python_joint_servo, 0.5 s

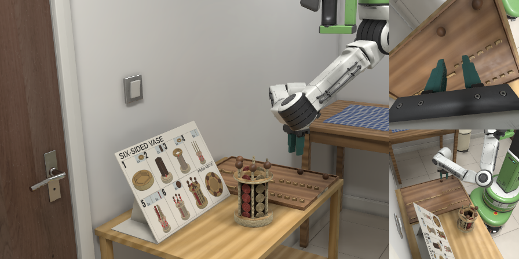R joints -60 58 110 120 -53 -91 -125, 619 -66 121, 0 0 -100, -86 51 0, 32. Torso joints 547. Base. Camera 29 1780 774, 47 -84 -28, -88 -48 -3
arm.servo_j([-1.045, 1.011, 1.914, 2.099, -0.926, -1.595, -2.185])
arm.gripper.move(0.032)
torso.move(0.547)
base.move(0.000, 0.000, 0.000)

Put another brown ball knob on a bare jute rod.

arm.servo_j([-0.893, 0.905, 1.962, 1.944, -0.812, -1.518, -2.150])
